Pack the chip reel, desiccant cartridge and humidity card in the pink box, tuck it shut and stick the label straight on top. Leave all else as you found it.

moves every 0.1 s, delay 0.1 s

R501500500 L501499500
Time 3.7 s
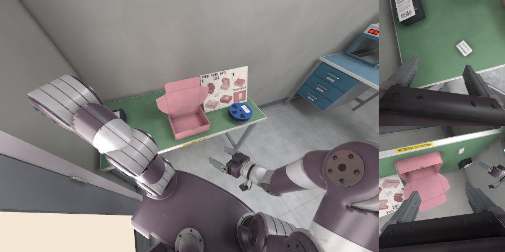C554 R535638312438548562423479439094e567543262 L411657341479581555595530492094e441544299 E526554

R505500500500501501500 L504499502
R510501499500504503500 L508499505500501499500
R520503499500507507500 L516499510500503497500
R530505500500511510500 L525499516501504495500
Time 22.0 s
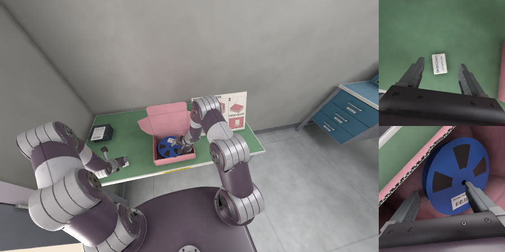C550 R483694362456589513415454527094e517575334 L396682336482580558596500529070e412568295 E488550

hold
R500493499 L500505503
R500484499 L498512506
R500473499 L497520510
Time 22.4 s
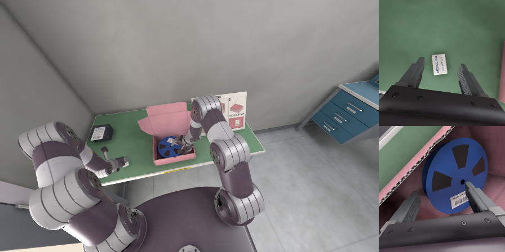C550 R483691362456589514415454527094e517572333 L395685338483580558596500529070e411571297 E488550

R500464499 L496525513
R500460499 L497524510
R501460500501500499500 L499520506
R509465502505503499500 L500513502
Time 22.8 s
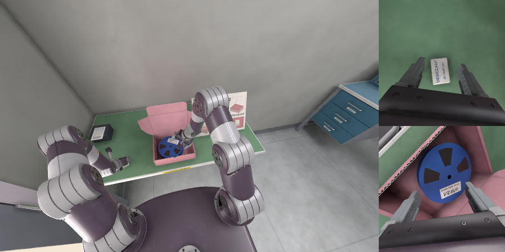C550 R483674362457589515415455527094e520558326 L394696342483580558596500529070e408581302 E488550

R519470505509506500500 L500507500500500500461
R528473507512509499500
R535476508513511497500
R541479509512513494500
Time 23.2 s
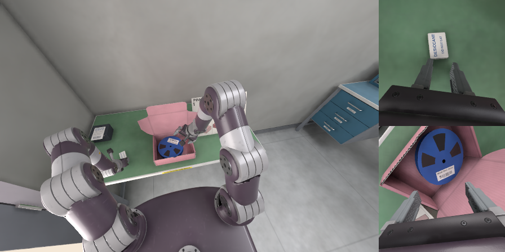C550 R494662366462586535418451530094e527550315 L393698343483580558596500529031e408584302 E488550

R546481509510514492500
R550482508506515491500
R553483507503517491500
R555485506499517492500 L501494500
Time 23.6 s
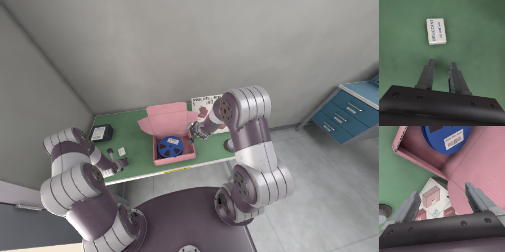C550 R515654370482585550421457543094e535547302 L393698343483580558596500529031e408584303 E488550

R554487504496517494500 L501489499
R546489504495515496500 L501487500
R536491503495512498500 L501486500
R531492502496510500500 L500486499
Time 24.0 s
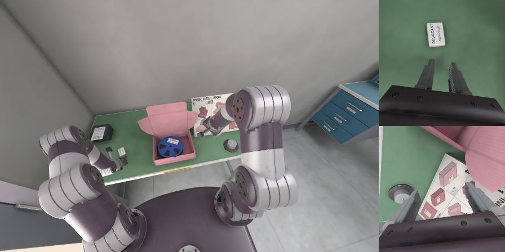C550 R533650372497588546430465562094e539542303 L393693343483580558596500529031e409579301 E488550

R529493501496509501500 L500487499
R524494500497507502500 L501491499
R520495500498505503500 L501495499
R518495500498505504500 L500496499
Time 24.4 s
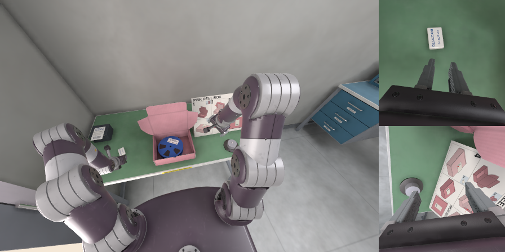C550 R543648372500590543438467571094e543539305 L393689343483580558596500529031e410575300 E488550

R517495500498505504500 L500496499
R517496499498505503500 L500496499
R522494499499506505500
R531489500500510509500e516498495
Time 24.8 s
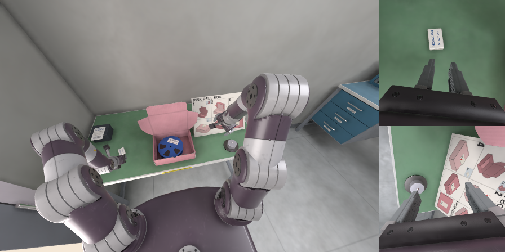C550 R551645372497591540447464577094e547539304 L393688343483580558596500529031e410574299 E488550

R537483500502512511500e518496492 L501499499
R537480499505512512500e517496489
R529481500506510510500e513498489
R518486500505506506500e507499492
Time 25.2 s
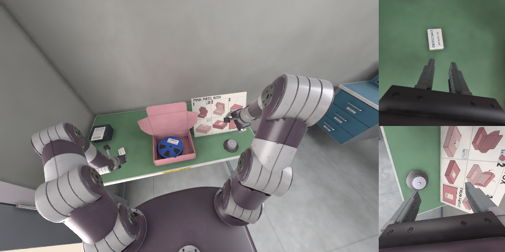C550 R565638373488588547468452582094e553537299 L393688343483580558596500529031e410574300 E488550

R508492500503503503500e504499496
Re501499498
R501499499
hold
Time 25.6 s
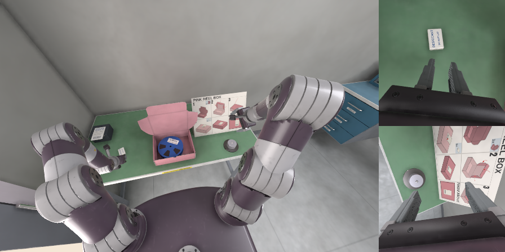C550 R568636373487586549471449581094e555537298 L393688343483580558596500529031e410574299 E488550

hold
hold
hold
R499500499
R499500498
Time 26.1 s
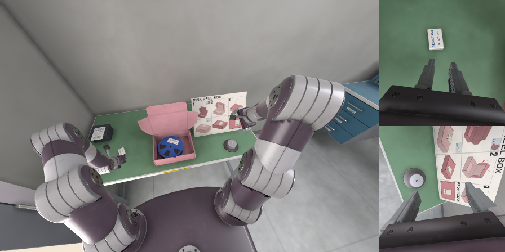C550 R568635373487586550471449581094e554537298 L393688343483580558596500529031e410574300 E488550

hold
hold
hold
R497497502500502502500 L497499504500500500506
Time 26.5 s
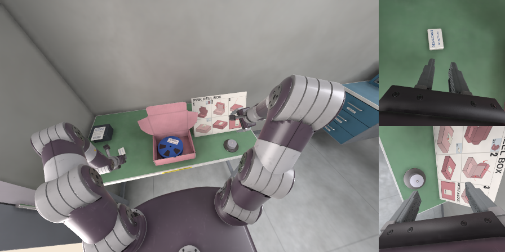C550 R568636373487586549471449581094e554537298 L393688343483580558596500529031e410574300 E488550

R493494506499505504500 L492500510500500500524
R487490511498510507500 L486502517
R482486515498514509500 L482503524500500500515
R480484516498515510500 L481504526
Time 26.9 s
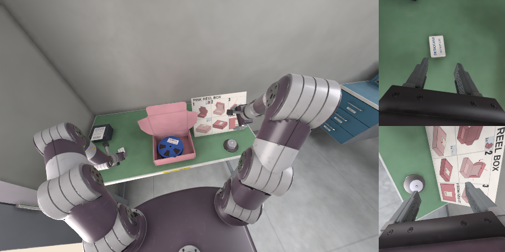C550 R562632378486586549488450586094e552537299 L387690351483580557596500529070e408577302 E488550

R480483516498515511500 L482505525
R480483516498515511500 L487508522
R480484516498515511500 L492512519
R481484516498515511500 L496513513
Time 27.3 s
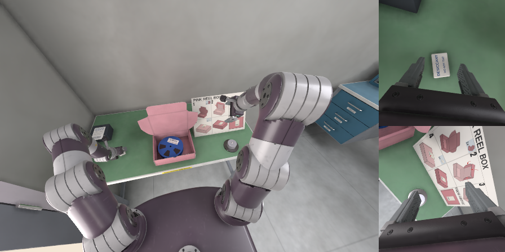C550 R553625385484586549516454587094e549536300 L381694361483580557596500529070e407584306 E488550

R481484517498515511500 L498512507501500501500
R480484517498516511500 L499508502
R480484516498516511500 L500505500501500500461
R481484516499515511500
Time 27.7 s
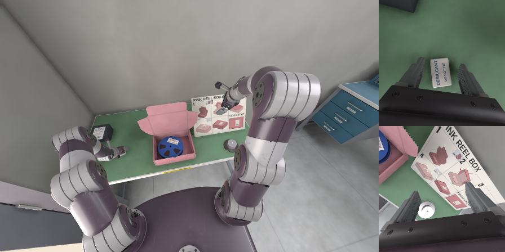C550 R544619393482585549544462582094e547537302 L381698363483580558596500529059e406589307 E488550

R480483516499515511500
R480484516498515511500
R481484517498515511500
R481484517498515510500
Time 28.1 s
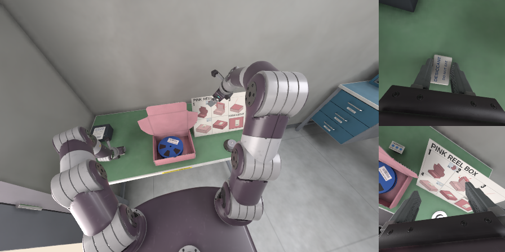C550 R535612401480584550567474570094e544538306 L381699363483580558596500529039e406589307 E488550

R481484517498515510500
R481484516498515511500 L501494499
R480484516498515511500 L501489499
R481484516499515511500 L501482499
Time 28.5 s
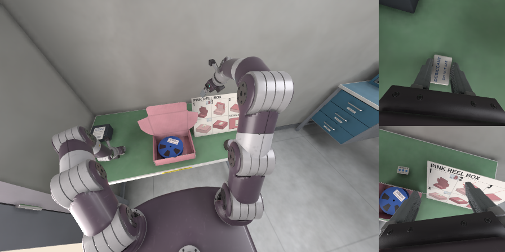C550 R526605408479583551584489553094e541541310 L381696363483580558596500529039e407587307 E488550

R482485516499514510500 L500477499
R488488511499510508500 L500481499
R494493505500506505500 L500488499
R498497502 L501494499
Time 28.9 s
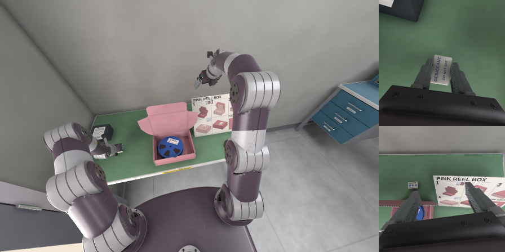C550 R520601414478582553592500538094e539543314 L381689363483580558596500529039e408580305 E488550

hold
R500499499500500500500
hold
hold
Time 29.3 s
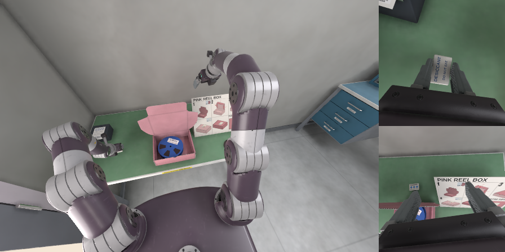C550 R520601414478582553593500538094e539543314 L381689363483580558596500529039e408580305 E488550

hold
hold
hold
R502498499
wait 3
R504503494 L504490500500503500500
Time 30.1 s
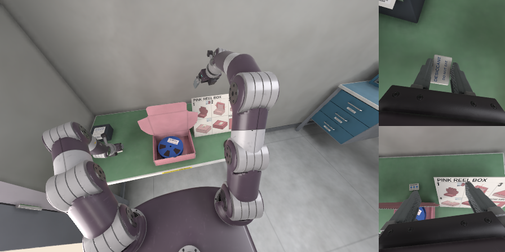C550 R520600414478582553593500538094e539543314 L381689363483580558596500529039e408580305 E488550

R508508488501499500500 L510481500500506500500
R515516477501497501500 L522471500500511500500
R521523468501497501500 L535464501500515500500
R523526465502497501500 L546466502500517500500
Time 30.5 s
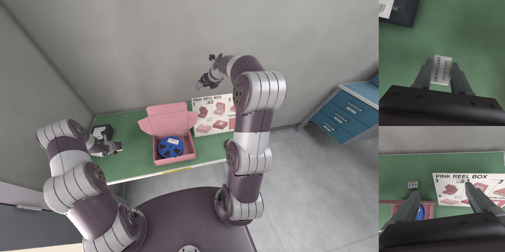C550 R525606407476581553591500540094e542539307 L388679363490579560599500517039e413569302 E488550

R523527465502496501500 L551471503501518499500
R523528465501496501500 L554478503501518499500
R522528465501496500500 L555482503500517499500
R522527465501496500500 L557484503500517499500
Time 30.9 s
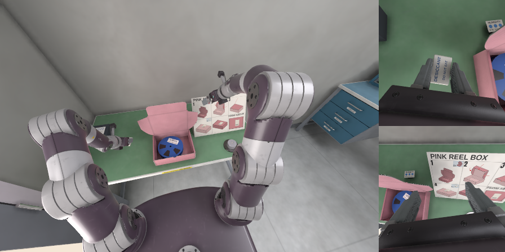C550 R535618392472579555589500545094e546536300 L409668365505579561600501491039e422560301 E488550

R522527465501496501500 L558486503500518499500
R522527465501496501500 L558489503501518499500
R522528465501496500500e513502499 L558492504501518499500
R522528465501496500500e515503502 L558495504500518499500
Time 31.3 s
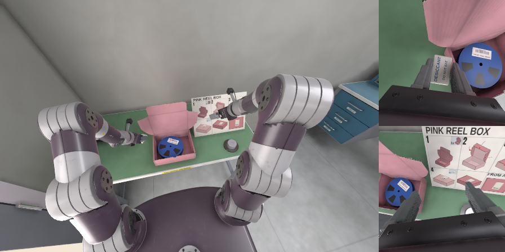C550 R545630377468577555587500550094e550536297 L434663367521579558594500466039e433556302 E488550

R520525468501496501500e516505503 L557498505500518499500
R513517478e512505502 L557502506501517499500
R506509488500499500500e506503502 L556506507501517499500
R502503495e503501501 L552513510501518499500
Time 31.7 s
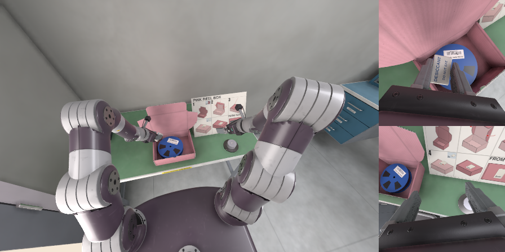C550 R552639366465575556585500553094e555538298 L459663369535579551582500443039e443558307 E488550

Re501500501 L546522511500517499500
L533531510500511499500
L520537508501505499500
L510537506
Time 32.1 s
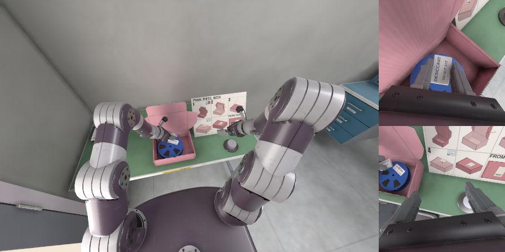C550 R552640365465576555585500553094e555538298 L476675374545579542569499427039e449571317 E488550

L505534503
L502525501
L500515500501500500517
L500508499
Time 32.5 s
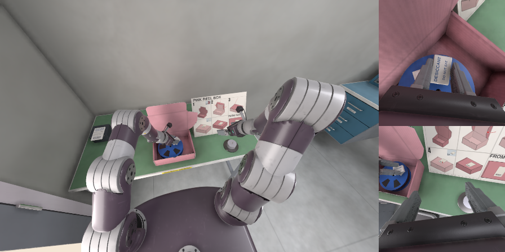C550 R553640365465576555585500553094e555538298 L479688376546578542568500427039e450581321 E488550

hold
hold
hold
hold
L499498498
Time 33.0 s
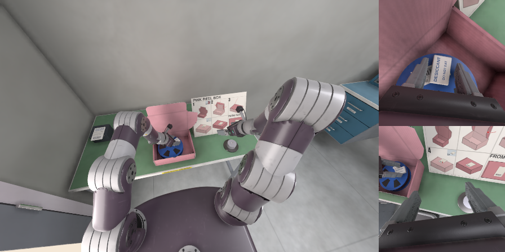C550 R553640366465576555585500553094e555538298 L479689376546578543568500427056e451582322 E488550

L498491498
L497483496
L496473491
L494467485500499500506
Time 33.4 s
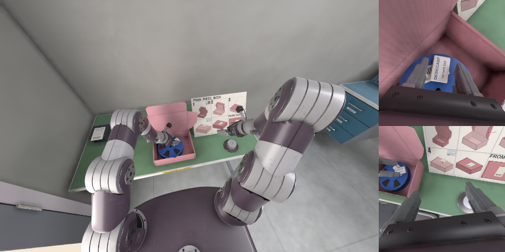C550 R553640365465576555585500553094e555538297 L478682374546578543568500427056e450575318 E488550

L493470475501497499500
Re500500499 L493478464502495497508e496474482
L494485456503495497500
L493488453503494497506
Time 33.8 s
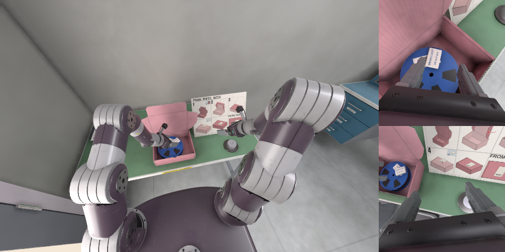C550 R552640366465576555585500553094e555538298 L475672363545576548572500431068e449565312 E488550

L493490453502494497500
L494491456502495497500
L495493466502496498500
L497495479501497498500
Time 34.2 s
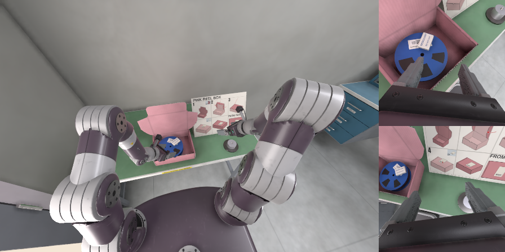C549 R552640366465576555585500553094e555539298 L472668343543571555578501438074e447558302 E488550

L499498489500499499500
L499500496500500500503
L499500499
hold
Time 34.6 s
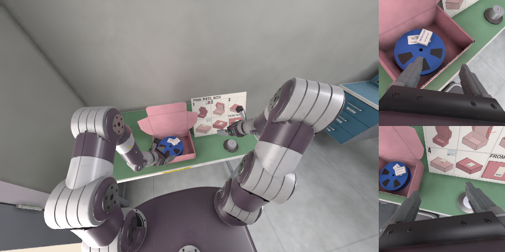C550 R552640366465576555585500553094e555539298 L472667340543571556579500439077e446558301 E488550

hold
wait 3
R498499499 L499500498
hold
hold
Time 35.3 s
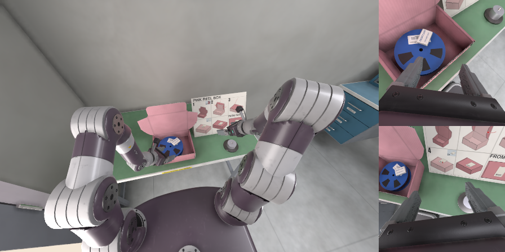C550 R552640366465576555585500553094e555539298 L472667340543571556579500439077e446558301 E488550

hold
B501503500
B503510499
B507521497
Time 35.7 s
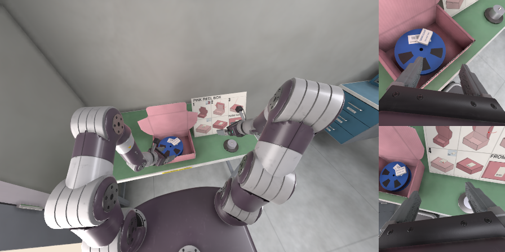C549 R552640366465575555585501553094e554539298 L471667340543571556579500439077e445558301 E488550

B510532495
B513541493
B516549492
B517555491
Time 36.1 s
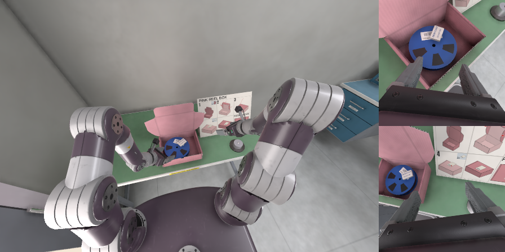C549 R551640366465576555585500553094e554538298 L471667340543571556579500439077e445558301 E488550

B518559491
B519561490
B520561490
B519559491
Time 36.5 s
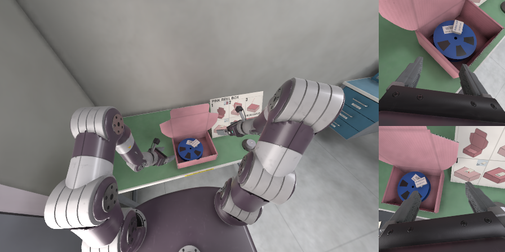C549 R552640366465576555585500553094e555539298 L472667340543571556579500439077e446558301 E488550

B517553492
B515547493
B512539494
B509529495
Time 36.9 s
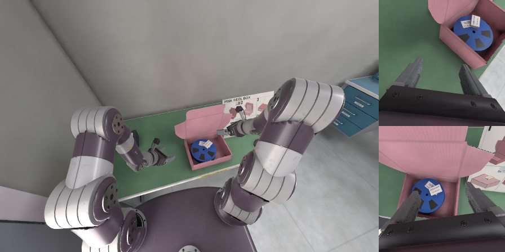C550 R553640366465576555585500553094e557538297 L472667340543571556579500439077e448558301 E488550

L503499499 B506518497
R504500499
hold
hold
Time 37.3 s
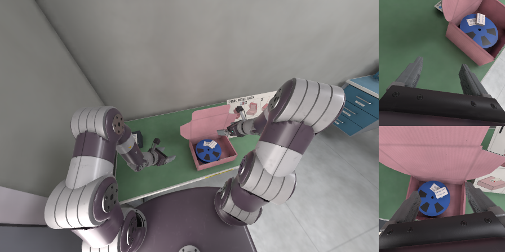C550 R553640366465576555585500553094e556539298 L472667340543571556579500439077e447558301 E488550

hold
hold
hold
L496500507501502499500
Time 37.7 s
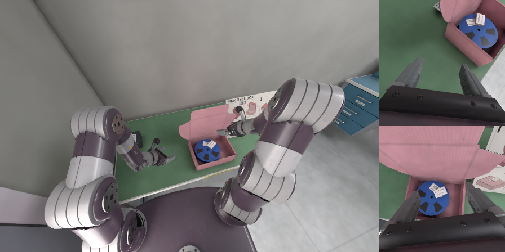C550 R552640366465576555585500553094e555539298 L472667340543571556579500439077e446558301 E488550

L495501517501504499500
L492501530501507498500
L488502541502510497500
L488503546503511498500
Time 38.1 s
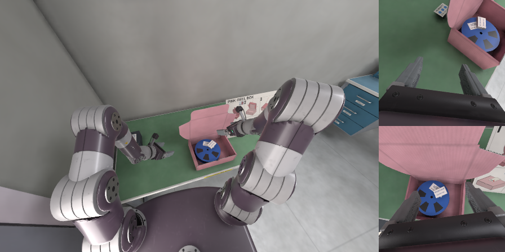C549 R552640366465576555585500553094e555539298 L468669353551568552572499431077e440562307 E488550

L491503547503510498500
L496503547503509497500
L502504547502508498500
L509504546502507498500
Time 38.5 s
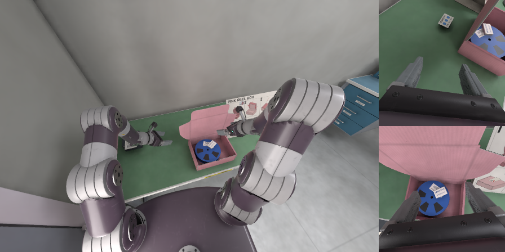C550 R552640366465576555585500553094e555538297 L467671374561565545561499421077e437572316 E488550

L515504543503506498500
L520504538503505498500
L525504533502504499500
L530504526502503499500
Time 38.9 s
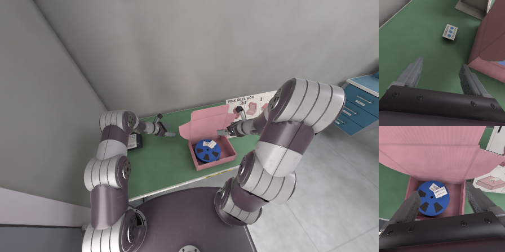C550 R552640365465576555585500553094e555538297 L475674391566563541553499415077e441584324 E488550

L535505521502503498500
L538505516502503498500
L540505512501503499500
L540504511501503499500
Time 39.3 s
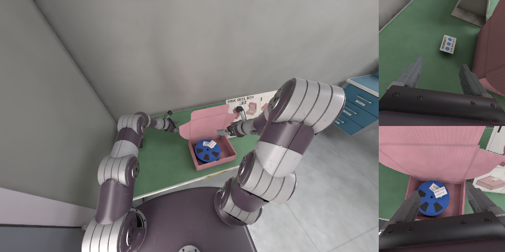C550 R552640365465576555585500553094e555538297 L491677399569562538548499413077e449593327 E488550

L538504510502503499500
L528503506502502499500
L517500503501501499500
L508499501
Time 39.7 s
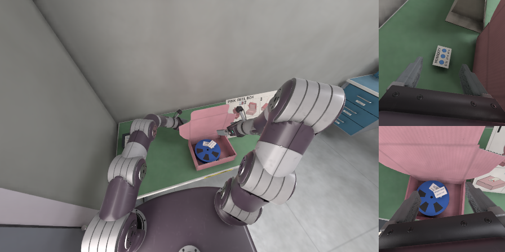C550 R552640365465576555585500553094e555538297 L503678403571561536545500411077e456600329 E488550

hold
hold
hold
L503503500501500499500
L506508502501501498500
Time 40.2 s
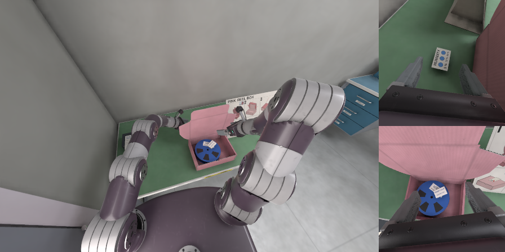C550 R552640365465576555585500553094e555538297 L504679404571560536545500411077e457601329 E488550

L510516504501502498500
L513521505501502497500
L512521505502501497500
L509518504
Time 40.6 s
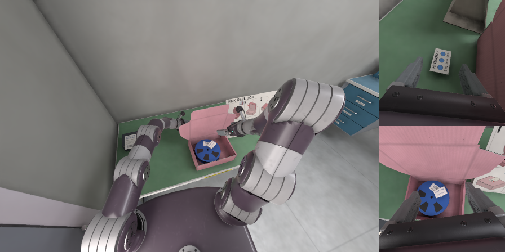C550 R552640365465576555585500553094e555538297 L509687406574557535543499410077e458616329 E488550

L506515502501500499500
L503511500
L501507499
L500504500
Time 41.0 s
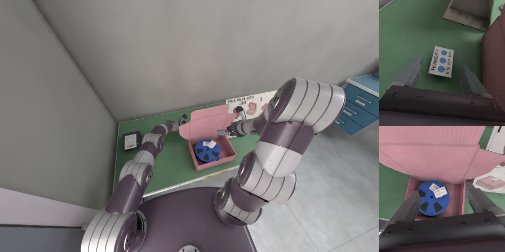C550 R552640365465576555585500553094e555538297 L512693407575556535542500409077e459625328 E488550

hold
hold
L499499498
L499499498500500499468
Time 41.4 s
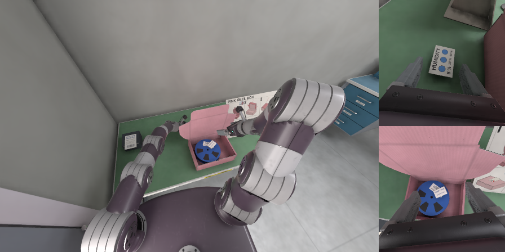C550 R552640365465576555585500553094e555538297 L512694407575556535543500410077e459626328 E488550

hold
hold
hold
hold
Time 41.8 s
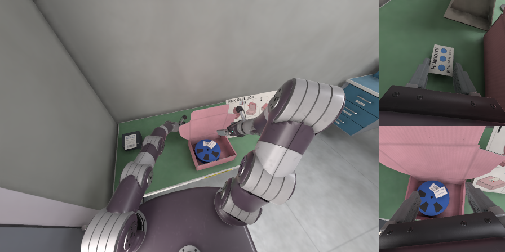C550 R552640365465576555585500553094e555538297 L512694407575556535543500409049e459627328 E488550

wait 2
L499494498
L498487498
L496479497
L495475496
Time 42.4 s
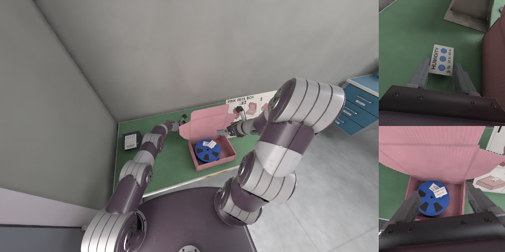C550 R552640365465576555585500553094e555538297 L511689407575555536543500410049e459620329 E488550

L496478496
L497485497
L498493497
L499497498
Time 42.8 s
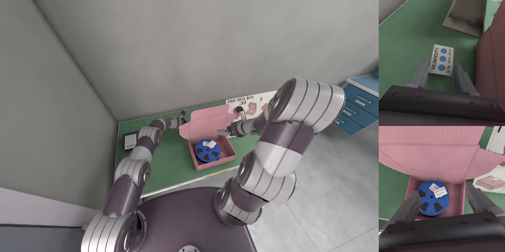C550 R552640365465576555585500553094e555538297 L510683406575555535543500410049e458612329 E488550

hold
hold
L492497497500499501500
L482495495500498501500
L470492491499497501500
